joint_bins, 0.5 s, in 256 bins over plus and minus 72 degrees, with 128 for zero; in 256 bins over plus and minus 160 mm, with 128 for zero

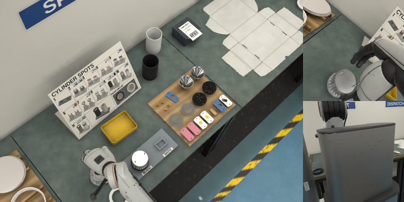R joints 10 -14 123 -6 40 -17, 541 -52 102, 0 0 -100, 100 -10 0, 93, tips 22 9 177, 34 123 178, 9 123 178, -14 57 94, -30 56 84. Torso joints 325. Base. Camera 156 124 1566, 27 -36 -89, -75 -66 4

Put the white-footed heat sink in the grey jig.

128 132 135 133 116 130 174 128 128 128 128 128 128 128 128 128 128 128 128 128 128 128 128 128 128 128
